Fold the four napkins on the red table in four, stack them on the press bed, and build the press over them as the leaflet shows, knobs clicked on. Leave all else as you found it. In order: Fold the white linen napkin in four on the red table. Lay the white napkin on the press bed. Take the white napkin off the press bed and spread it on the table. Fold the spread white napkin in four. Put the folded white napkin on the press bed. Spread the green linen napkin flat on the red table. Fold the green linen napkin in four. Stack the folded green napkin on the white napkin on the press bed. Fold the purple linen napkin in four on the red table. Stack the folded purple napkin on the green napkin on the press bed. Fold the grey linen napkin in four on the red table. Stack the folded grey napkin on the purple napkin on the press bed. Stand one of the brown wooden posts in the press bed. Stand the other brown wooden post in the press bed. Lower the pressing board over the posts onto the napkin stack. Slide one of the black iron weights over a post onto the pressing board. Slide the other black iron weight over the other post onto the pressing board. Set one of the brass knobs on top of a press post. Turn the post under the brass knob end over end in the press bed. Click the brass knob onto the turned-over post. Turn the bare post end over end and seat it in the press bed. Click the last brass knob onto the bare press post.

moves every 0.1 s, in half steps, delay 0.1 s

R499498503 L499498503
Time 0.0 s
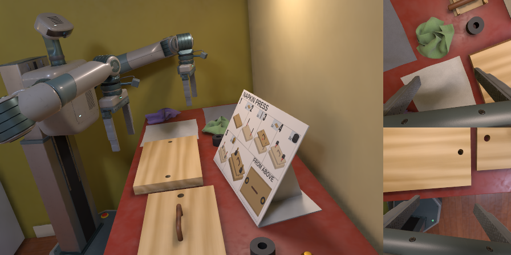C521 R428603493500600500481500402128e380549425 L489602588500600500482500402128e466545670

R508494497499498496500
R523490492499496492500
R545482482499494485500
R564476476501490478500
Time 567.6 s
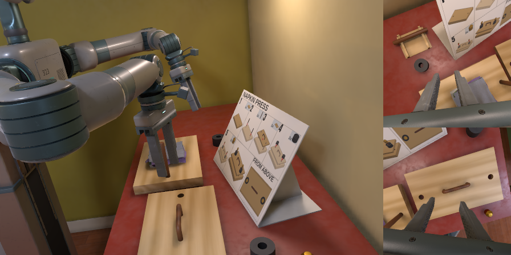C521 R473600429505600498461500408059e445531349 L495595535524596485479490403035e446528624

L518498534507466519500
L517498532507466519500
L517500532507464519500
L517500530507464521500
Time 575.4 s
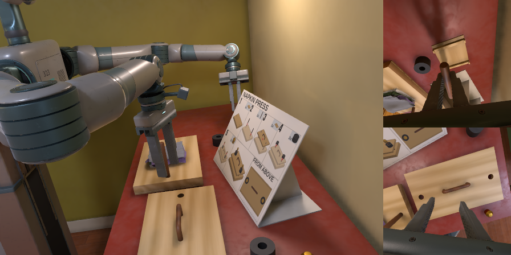C521 R473600429505600498461500408059e445531349 L534610563493587452598497480016e455543613

L453472504514536491500
L456472502515536488500e492472513
L456476502513536489500e490470514
L459476504513536487500e492470513
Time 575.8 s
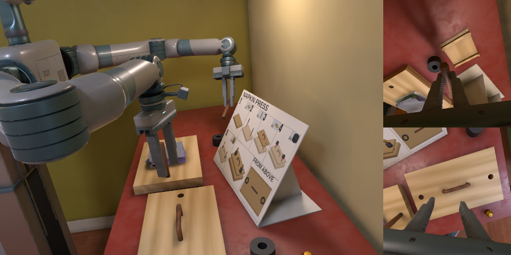C521 R473600429505600498461500408059e445531349 L527606564488591461592495460016e453538616

L461478503513536487500e493480511
L463478502513536489500e493480509
L463482502515536488500
L465484502515536488500
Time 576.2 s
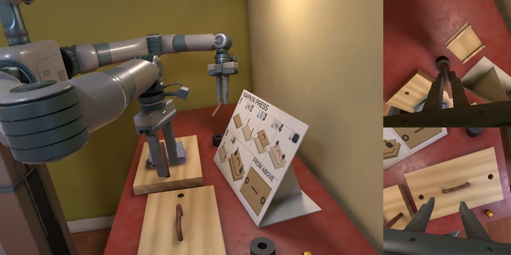C521 R473600429505600498461500408059e445531349 L521602564488595471581492442016e451534619

L465484502515536488500
L465484502513536489500
L467486503513536489500
L469486502513536487500
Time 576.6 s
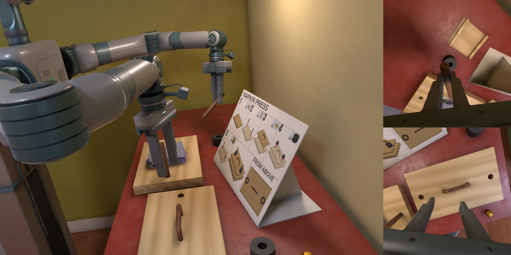C521 R473600429505600498461500408059e445531349 L515600564490598481567493426016e449531621

L468488500513536487500
L466490501513536489500
L466492501513536489500
L467492503513536489500
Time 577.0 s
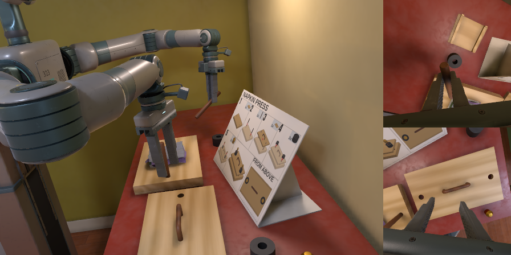C521 R473600429505600498461500408059e445531349 L510599564494599490549495413016e447529623

L469492502513536487500
L468492500512536485500
L470494498507536483500e479494520
L470496498502536482500e471496527
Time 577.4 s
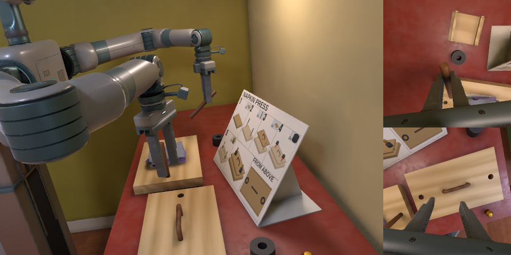C521 R473600429505600498461500408059e445531349 L506598565501600498530498405016e444528626

L472496497498536482500e466498531
L473496496495534480500
L473494495493534481500
L473494495493534479500
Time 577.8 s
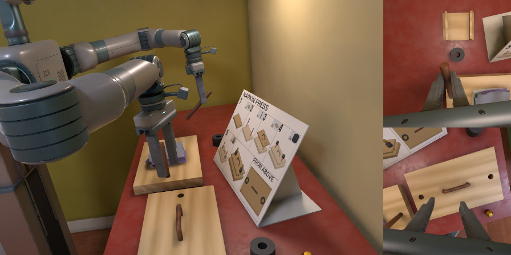C521 R473600429505600498461500408059e445531349 L501597564511599497510495401016e437528632

L472494493495534479500
L472494493495536479500
L472494493495536480500
L473494495495536480500
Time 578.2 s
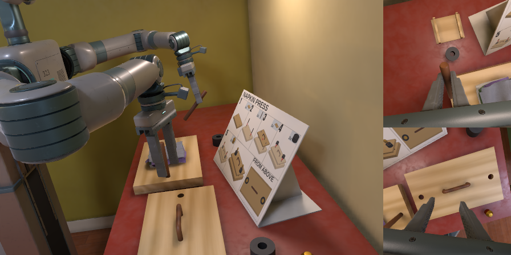C521 R473600429505600498461500408059e445531349 L497597563522597490489493401016e429530638

L472494493495534480500
L472494493495534479500
L472496493495534479500
L470496493495534480500
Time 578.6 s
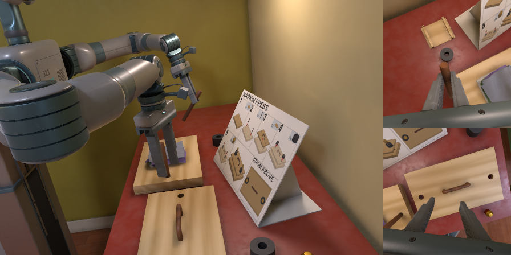C521 R473600429505600498461500408059e445531349 L493596562530594483468493405016e421532643

L470496493495534480500
L470494491497536480500
L468494492497536478500
L468494492495534479500
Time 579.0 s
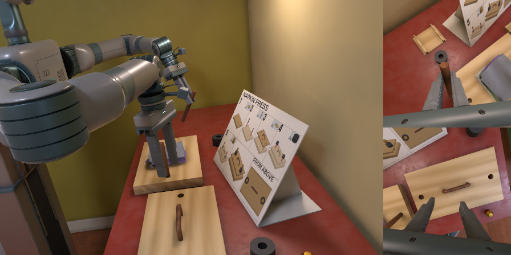C521 R473600429505600498461500408059e445531349 L488596561536589474449495414016e412534647

L465494491491534480500
L463496490488534483500
L460498488485534486500
L458498489483534489500
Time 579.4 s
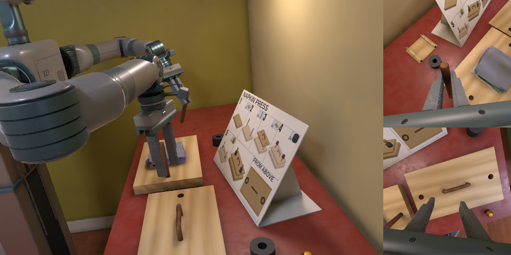C521 R473600429505600498461500408059e445531349 L483595560540583462433498426016e401535651

L454500490482534489500
L454500488481534488500
L452502489481534488500
L452504489481534488500
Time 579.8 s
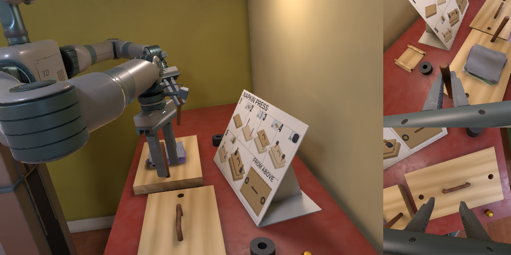C521 R473600429505600498461500408059e445531349 L476595558536576446420496441016e390536654

L452506489481534488500
L454508490481534488500
L454512490481536488500
L456514490482534489500
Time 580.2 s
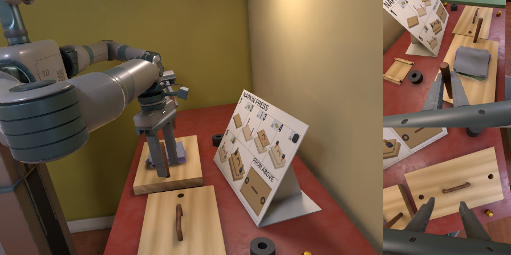C521 R473600429505600498461500408059e445531349 L468597556529567432409496458016e383537655

L463520490484532491500
L466526488487528492500
L473534488492524496500
L479538488497518497500
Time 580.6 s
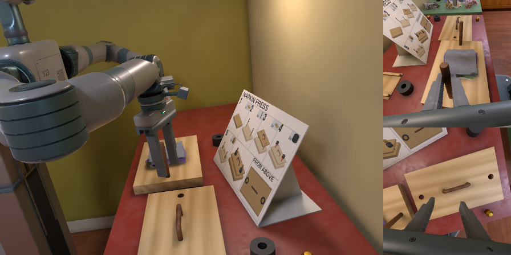C521 R473600429505600498461500408059e445531349 L462601555519559422403498475016e382539655

L486528490
hold
L497502497502502499500
hold
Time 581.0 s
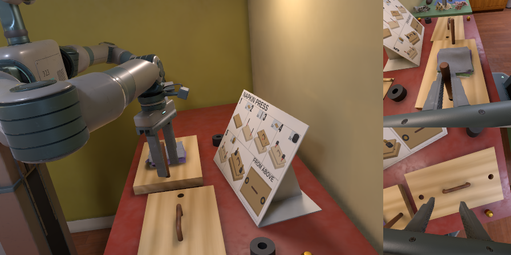C521 R473600429505600498461500408059e445531349 L460605554515559420402499481016e384540655

hold
hold
hold
hold
L499500498
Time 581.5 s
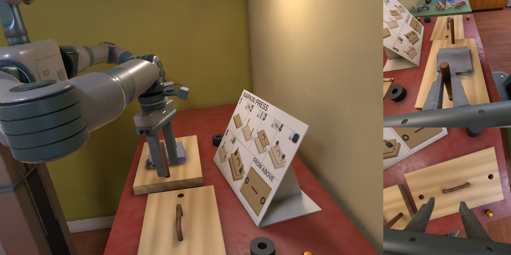C521 R473600429505600498461500408059e445531349 L460605553514559421402499481016e385540655

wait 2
L497500499
L497504499
L497510499
L499512498
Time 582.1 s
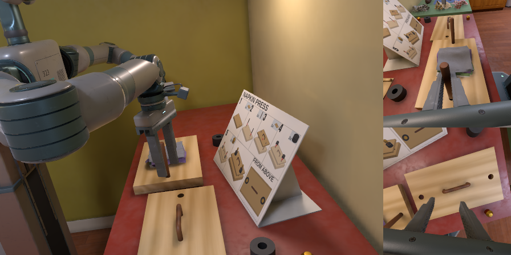C521 R473600429505600498461500408059e445531349 L460606553514559421402499481016e385540655

L499514498
L499512498
L497510499
L497510499
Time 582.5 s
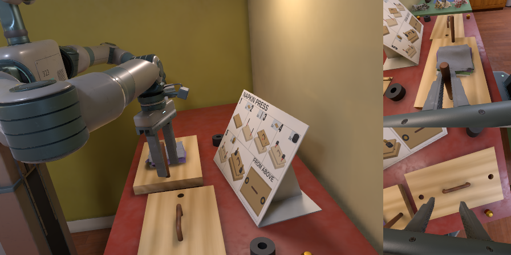C521 R473600429505600498461500408059e445531349 L461608553514559421402498481016e386541654

L497510499
L497510499
L497510499
L497510499
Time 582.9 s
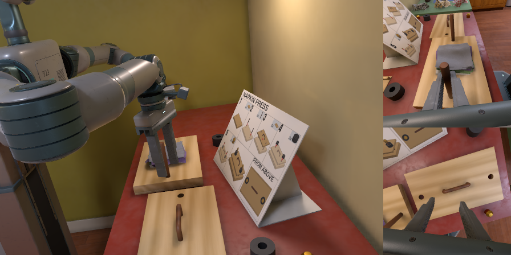C521 R473600429505600498461500408059e445531349 L460610553514559421402499481016e386542654

L497510499e512498498
L497510499
L499510498
L499510498
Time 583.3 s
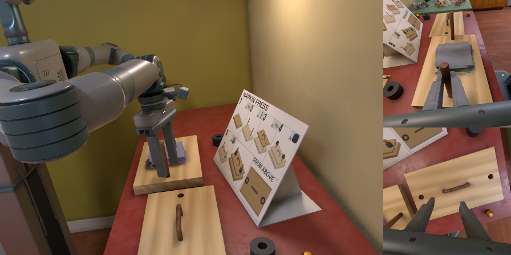C521 R473600429505600498461500408059e445531349 L460612553514559421402499481016e387541654

L500510500
L498510501
L498510501
L497510499
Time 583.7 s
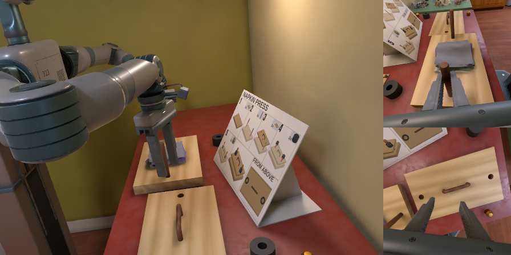C521 R473600429505600498461500408059e445531349 L460614553514559421402498481016e388542654

L499510498
L499510498
L499510498
L497512499
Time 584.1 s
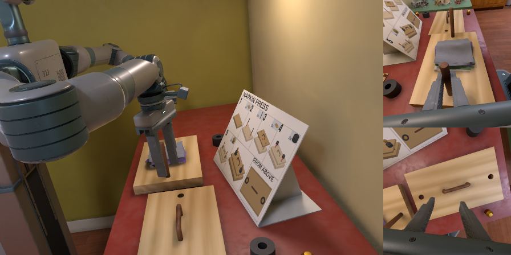C521 R473600429505600498461500408059e445531349 L460616553514559421402498481016e388542654

L497512499
L499498498
hold
hold
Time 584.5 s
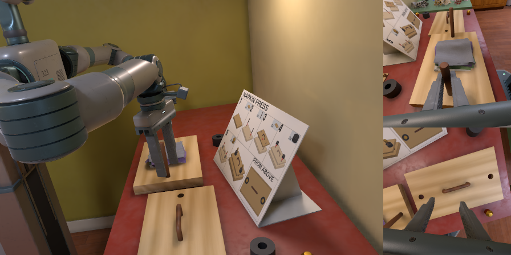C521 R473600429505600498461500408059e445531349 L460616553515559420402499481016e388543654

hold
hold
hold
L497498499499500498519
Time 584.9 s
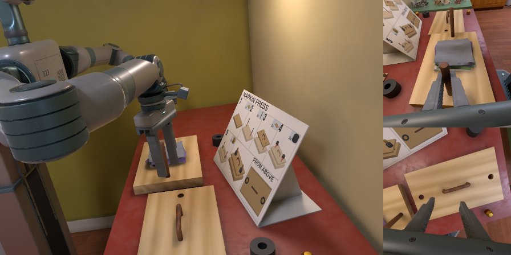C521 R473600429505600498461500408059e445531349 L460616553514559421402498481016e388542654

hold
hold
hold
hold
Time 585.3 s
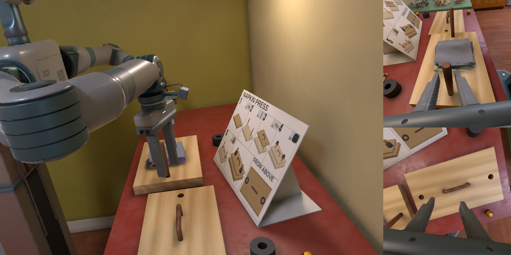C521 R473600429505600498461500408059e445531349 L460616553514559420402499481035e388542654

hold
hold
hold
hold
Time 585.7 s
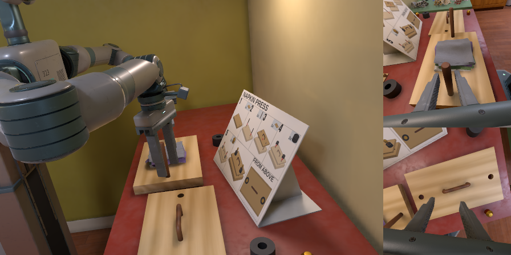C521 R473600429505600498461500408059e445531349 L460616553514559420402499481035e388542654

hold
L495488510
L491474524500500500504
L488458540
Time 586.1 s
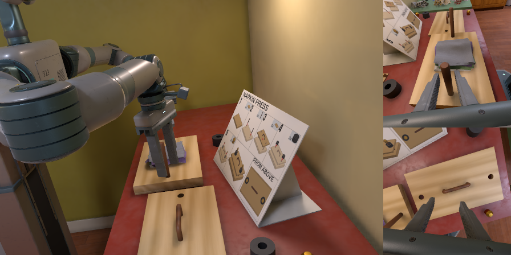C521 R473600429505600498461500408059e445531349 L460615554514559420402499481035e387542654

L488446551500500500508
L491440554503504501500
L499436553504508501508
L511436549506512500500
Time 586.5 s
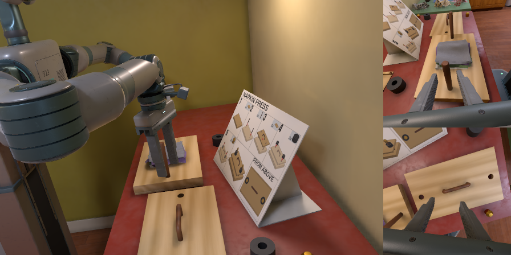C521 R473600429505600498461500408059e445531349 L459607562514559421402499482053e379538655

L525436547508516499508
L536436543508518499500
L544436542511520501509
L546436541511520501500
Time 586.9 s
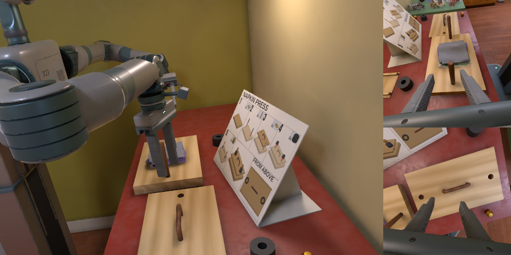C521 R473600429505600498461500408059e445531349 L463597570507563422400500491070e383537655

L545434539510518499507
L543434538510520499500
L540434537510520499505
L539438533510520499500e565484486
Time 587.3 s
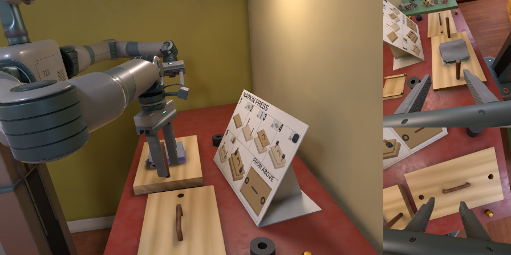C521 R473600429505600498461500408059e445531349 L471586577499567426400500502082e392536654

L533444529510518499503
L527452522508514499500
L519464517506512500500
L512476511
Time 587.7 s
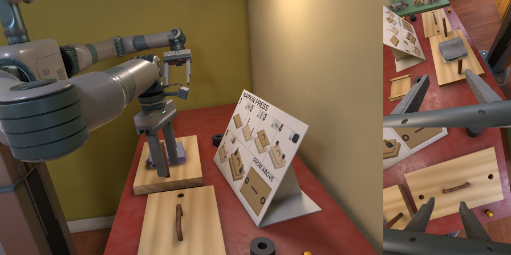C521 R473600429505600498461500408059e445531349 L477577582492571430401500512085e400533651

hold
hold
hold
hold
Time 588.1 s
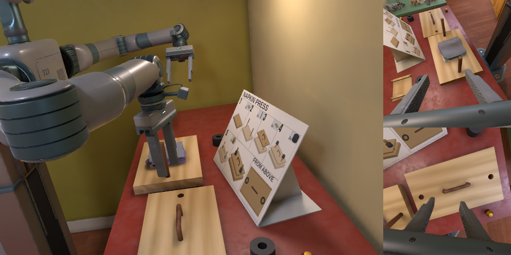C521 R473600429505600498461500408059e445531349 L478575583490572431401500514085e402533651

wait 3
R498502494503506501500
R498506488504514505500
R500510481507524508500
R500514477510530511497
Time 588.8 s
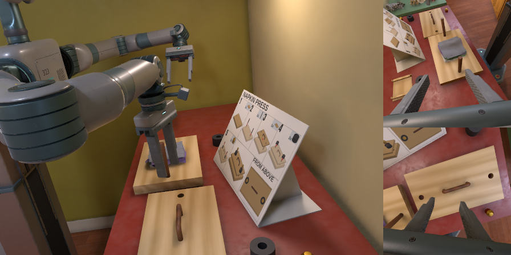C521 R473601428503600499457500410059e444532348 L478575584490572431401500514085e402533651

R500516477512534511500
R499518477513536513500
R499520479511538513500
R500520481511538513497
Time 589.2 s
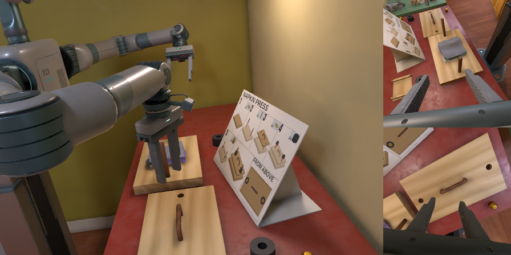C521 R473604424497600505440502420056e439534343 L478575583490572431401500514085e402533651

R500522483511536513500
R499522485512536511500
R500522487512536511500
R499522490513536513496
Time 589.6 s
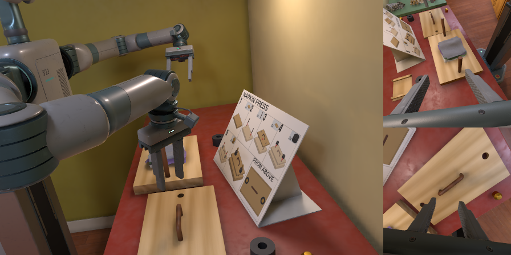C521 R474608422491599513424502435053e434537340 L478575583490572431401500514085e402533651

R500522494512536511500
R501524496514536510500
R500524500515536507500
R502526499517538507497
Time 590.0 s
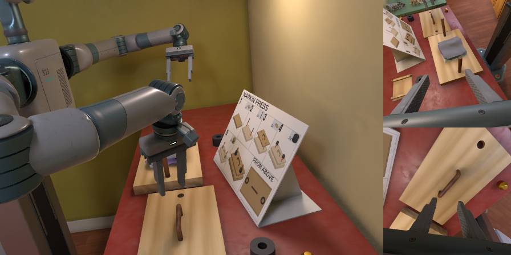C521 R474612421489597522412501452049e430540338 L478575583490572431401500514085e402533651

R501526502516538505500
R503528501518536504500
R503528503518536504500
R503528503518536504497 L497498499
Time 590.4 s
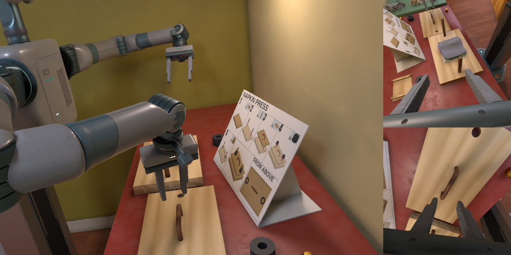C521 R474616421491594534404501471046e424542334 L478575583490572431401500514085e402533651

R503528501516534505500
R501526502516530503500
R501522502511526502500
R501514502509520501500
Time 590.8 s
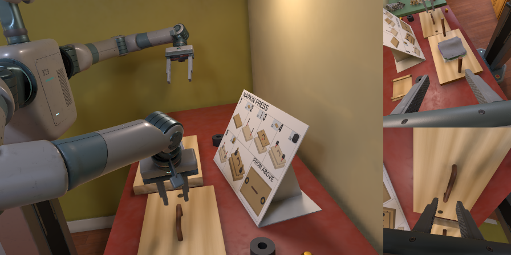C521 R475621421496590544400501490043e419545332 L478575583490572431401500514085e402533651

R499508503
hold
R498500501502502499500
hold
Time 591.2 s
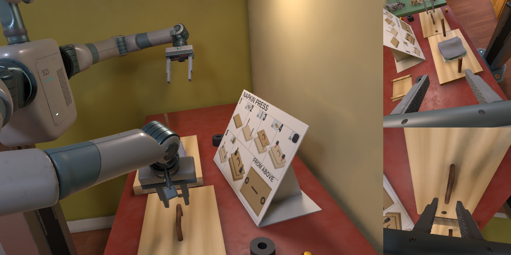C521 R475623422499588547400500497043e417545332 L478575583490572431401500514085e402533651

hold
hold
R497508499500500500497
R499520498500500500496
